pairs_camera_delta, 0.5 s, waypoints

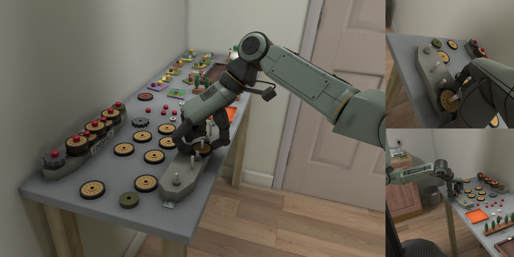R 21 52 763, -3 86 51, -97 10 -24, 30, tips 22 23 130, 22 90 131, 8 54 76, -14 52 68. Base. Camera 1198, 3 -86 -51

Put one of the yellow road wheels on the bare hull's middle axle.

position x=+0 y=+1 z=+0 grip=+2 thumb thumb_x=-2 thumb_y=-2 thumb_z=+3 index index_x=-1 index_y=+1 index_z=+3 middle middle_x=+0 middle_y=-1 middle_z=+0 ring ring_x=+0 ring_y=-1 ring_z=+0
